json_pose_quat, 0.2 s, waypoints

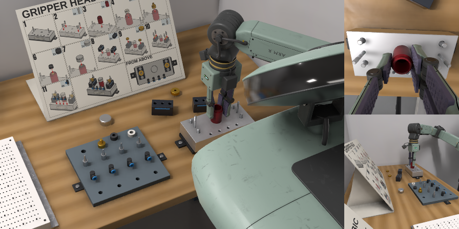R 620 -146 85, 0 0 -100, 3 -100 0, 28. Base. Camera -271 483 1070, 64 -36 -68, -47 -88 3
{"arm": {"position": [0.620, -0.146, 0.085], "rotation": [0.000, -1.000, -0.014, -0.001], "gripper": 0.028}, "base": [0.000, 0.000, 0.000]}

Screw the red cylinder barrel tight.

{"arm": {"rotation": [0.000, -0.981, 0.192, -0.001], "gripper": 0.000}}
